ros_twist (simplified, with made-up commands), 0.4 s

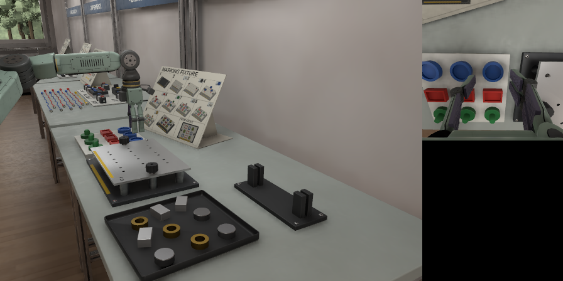R 761 170 943, 0 0 -100, -17 -99 0, 68. Base. Camera 179 -1015 1305, 59 74 -31, 78 -63 0

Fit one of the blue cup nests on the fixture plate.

twist: {linear: {x: 0.000, y: 0.001, z: -0.089}, angular: {x: 0.00, y: 0.00, z: 0.00}}
gripper: {position: 0.068}
cmd_vel: {linear: {x: 0.000, y: 0.000}, angular: {z: 0.000}}
